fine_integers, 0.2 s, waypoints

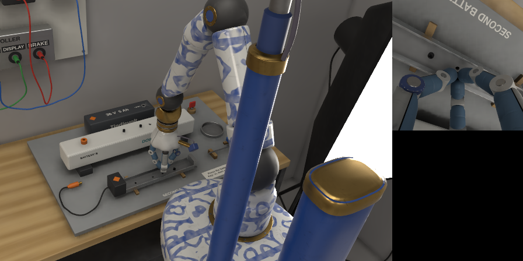R 385 42 881, -1 0 -100, -5 100 0, 3, tips 0 -9 146, 8 5 146, -8 5 147. Base. Camera -475 548 1797, 65 -46 -61, -50 -86 11
38514,4186,88103,798,-31340,-43,286,0,-930,14637,802,461,14576,-841,491,14652,0,0,0

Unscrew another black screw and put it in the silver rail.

38606,4244,87080,661,-31342,-42,0,0,-374,14409,147,160,14213,-168,170,14325,-12,15,-1
